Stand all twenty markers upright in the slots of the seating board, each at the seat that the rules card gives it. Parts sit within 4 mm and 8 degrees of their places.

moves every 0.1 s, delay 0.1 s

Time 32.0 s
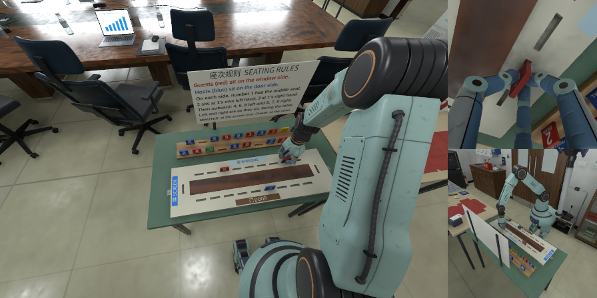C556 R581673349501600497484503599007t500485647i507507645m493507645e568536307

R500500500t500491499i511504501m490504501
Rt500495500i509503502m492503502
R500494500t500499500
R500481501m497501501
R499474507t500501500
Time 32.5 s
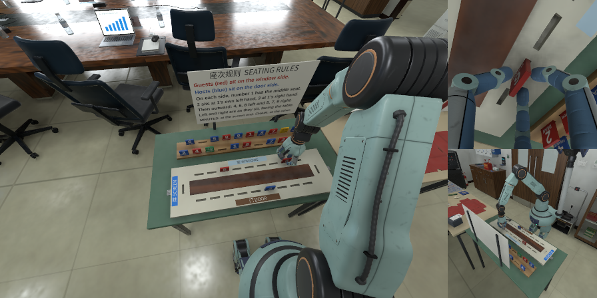C556 R580673348501600497484503599027t500477646i518511646m483511646e568535306

R496477520m499500500
R493486534
R492495545500501500500
R491501551
R491502553
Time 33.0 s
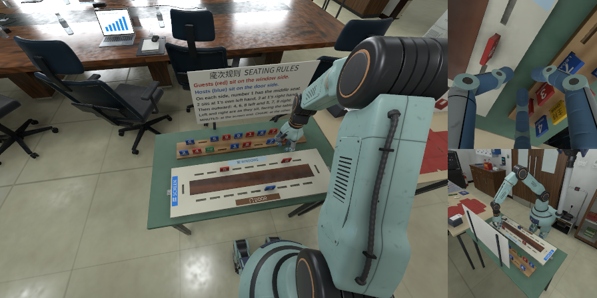C556 R578663362501600497484503599027t500478646i518511646m481511646e565536307

R490503552501500501500
R490503551
R492502545
R494502535
R496502522
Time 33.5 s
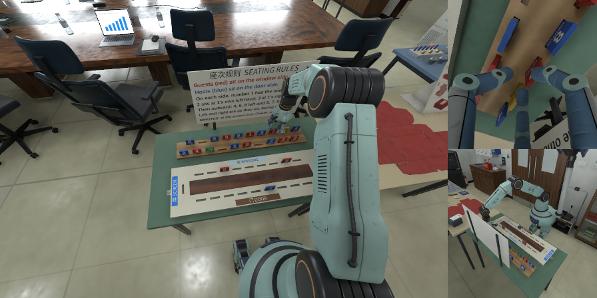C556 R573664391501600497484503599027t500478646i518511646m481511646e564553319

R498501510
hold
hold
R500506500
R500511500t500504500i496498500m504498500
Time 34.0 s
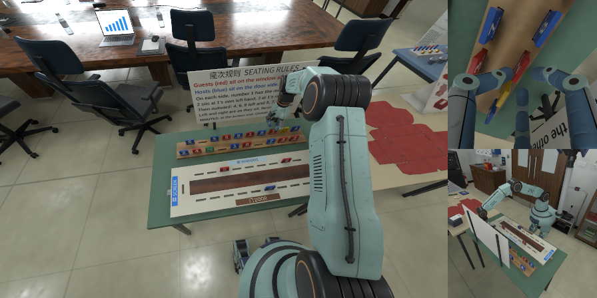C556 R572665395501600497484503599027t500478646i518511646m481511646e563559322

R500514500
R500515500t500504500i496497500m504498500
R500513500t500504500i496497500m504497500
R500510500t500504500i496497500m504497500
R500506500t500504500i496498500m504497500
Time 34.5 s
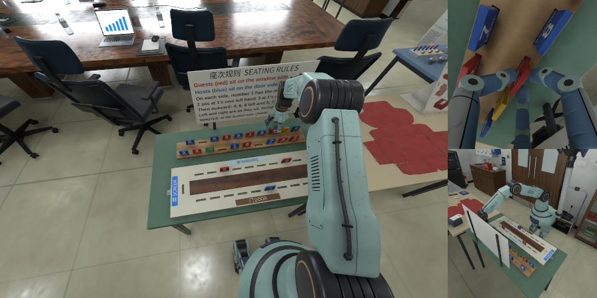C556 R572672395500600497484503599017t500483646i514508647m486509647e563563323

Rt500504500i495497500m504498500
Rt500504498i495497497m505497497
Rt500512493i485490489m516491489
Rt500520487i476485480m524485481
Rt500522487i477485481m522485482
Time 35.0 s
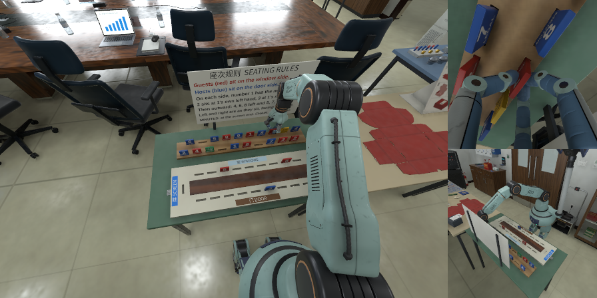C556 R572673395500600497484503599006t500486646i507506645m493506645e563564324

R500497500t500522486i478485482
R500485500m522485482
R499473499t500521487i478485481
R492468493
R482469487
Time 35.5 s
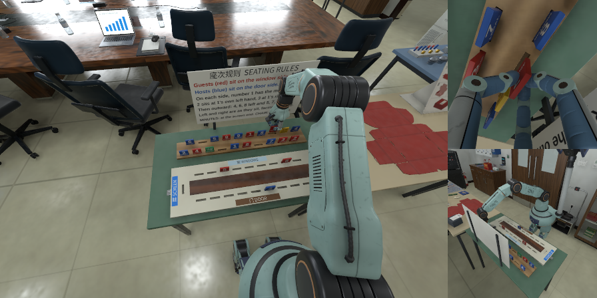C556 R572667395501600498484502599003t500487645i506506644m495506643e563560322

R470479479
R461490472
R456498468
R455500467
R455500468
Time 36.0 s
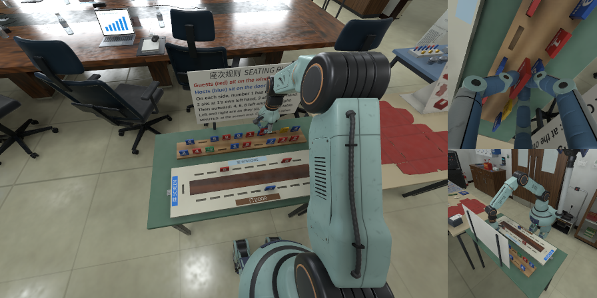C556 R553658381501600498484502599003t500487645i505506644m495506643e554544314

R456500468
R456500468
R455500468
R455500468
R455500468499500501500
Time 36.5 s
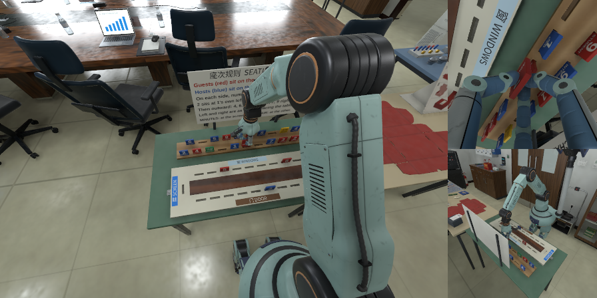C556 R531658366501600498484502599003t500487645i505506644m495506643e543534305

R456499468
R456500467
R456500468
R455501467
R457503469
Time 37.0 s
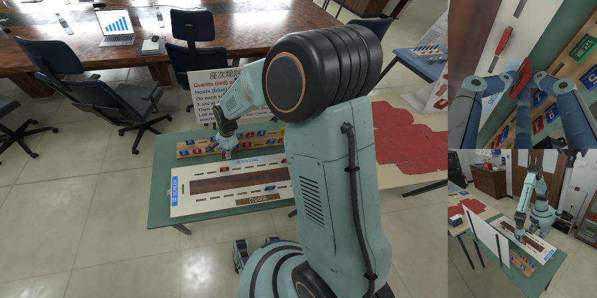C556 R506658348501600498484502599003t500487645i505506644m495506643e532530298

R460507471
R472514480
R485519489
R494513496
R499504499
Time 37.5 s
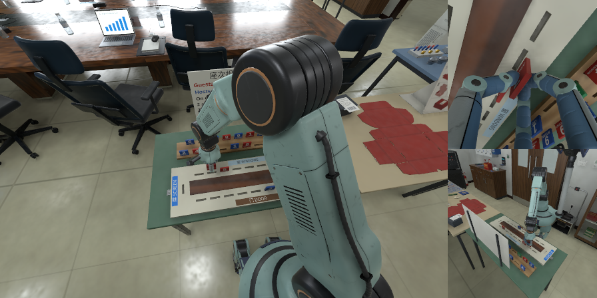C556 R489663335501600498484503599003t500487645i505506644m495506643e522532295

hold
R501500500
hold
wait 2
R500500501
hold
